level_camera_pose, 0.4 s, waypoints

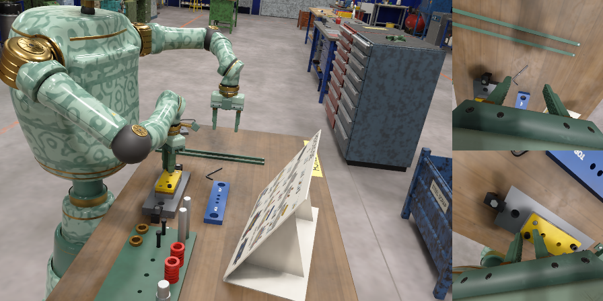R -135 590 1129, -1 100 0, 63 0 -78, 22. L 41 499 1290, 0 100 -1, 100 0 -10, 66. Base. Camera 663, 4 42 91, 100 -9 0
R466647532499600500563500422022 L510625573500600499600500490066 B500500500

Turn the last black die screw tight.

R466647532499600500563500422000 L510625572
